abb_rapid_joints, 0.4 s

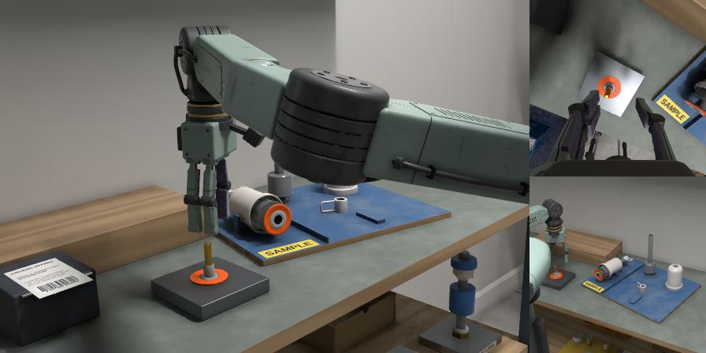R joints -49 104 83 90 77 97 128, 770 24 121, 2 1 -100, 16 -99 -1, 58. Torso joints 587. Camera 248 769 421, 48 -84 -26, -87 -49 -4
MoveAbsJ [-48.9,103.5,82.6,90.1,77.4,96.8,128.1], vmax, fine, tool0;
g_MoveTo 58.1;
Set_torso [587.1];

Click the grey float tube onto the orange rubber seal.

MoveAbsJ [-42.1,108.6,79.1,93.2,78.6,94.9,122.2], vmax, fine, tool0;
g_MoveTo 50.5;
